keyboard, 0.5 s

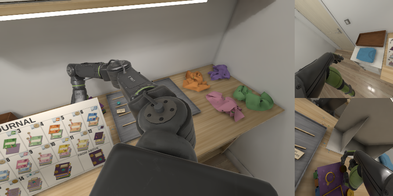R -322 554 460, 0 100 7, 13 7 -99, 5, tips 5 33 107, 29 61 109, 6 45 69, -10 42 62, -22 40 56. L -516 99 -174, 0 100 0, 97 0 -26, 96, tips 15 12 123, 21 -106 124, 4 -106 125, -13 -107 122, -28 -104 102. Base. Head -75 45. Camera 623, 0 70 71, 100 0 0

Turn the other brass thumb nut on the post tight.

R> x5 thumb 7 -2 -1 index -5 2 -1
